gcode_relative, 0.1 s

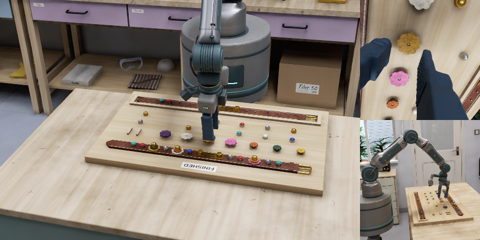R 575 -17 73, -20 3 -98, -97 15 20, 39. Camera 1890 63 888, -85 -11 -51, -11 99 -3

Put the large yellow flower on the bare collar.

G4 P0
